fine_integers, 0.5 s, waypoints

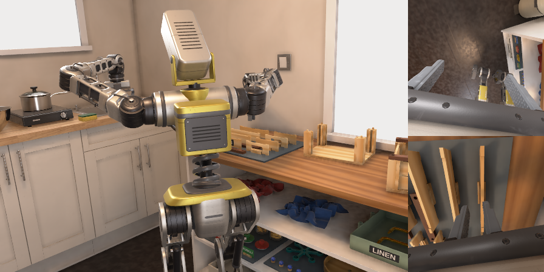R 577 -397 115, -1 0 -100, 66 -75 -1, 25. L 463 275 251, 0 0 -100, 0 -100 0, 110. Base. Camera -1210 226 509, 95 -19 -25, -21 -98 -6
57668,-39710,11454,-29361,-11059,109,2476,46339,27486,25099,31408,20,6,11000,0,0,0

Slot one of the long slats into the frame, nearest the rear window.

58207,-41066,8808,-30309,-8173,105,2476,46342,27491,25088,31407,20,0,11000,-49,-4,1
